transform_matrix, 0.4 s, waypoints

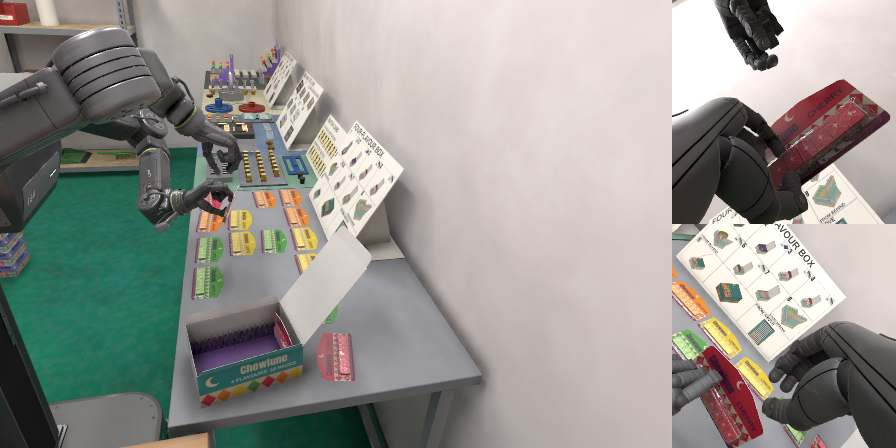R 463 52 275, 7 1 -100, 97 21 7, 13, tips 13 27 104, 20 52 105, 5 52 105, -9 34 55, -18 33 50. L 478 98 162, 91 -23 -35, -34 10 -94, 8, tips 15 -24 91, 15 -51 91, 6 -37 53, -9 -35 47, -18 -35 43. Base. Camera 479 -860 643, 23 84 -49, 97 -23 6
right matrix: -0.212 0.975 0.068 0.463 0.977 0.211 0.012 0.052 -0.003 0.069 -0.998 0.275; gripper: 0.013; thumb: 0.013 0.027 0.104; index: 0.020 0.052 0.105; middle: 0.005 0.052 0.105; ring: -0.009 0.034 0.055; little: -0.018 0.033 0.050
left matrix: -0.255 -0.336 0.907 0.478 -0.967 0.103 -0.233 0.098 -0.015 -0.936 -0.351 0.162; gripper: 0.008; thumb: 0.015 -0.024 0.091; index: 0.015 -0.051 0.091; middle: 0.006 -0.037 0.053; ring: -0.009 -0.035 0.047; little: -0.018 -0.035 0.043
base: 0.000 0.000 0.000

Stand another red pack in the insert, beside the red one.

right matrix: -0.212 0.975 0.069 0.463 0.977 0.212 0.011 0.052 -0.003 0.069 -0.998 0.275; little: -0.018 0.033 0.049
left matrix: 0.164 -0.052 0.985 0.462 -0.986 -0.005 0.164 0.084 -0.004 -0.999 -0.052 0.192; gripper: 0.000; thumb: 0.014 -0.027 0.088; index: 0.017 -0.043 0.087
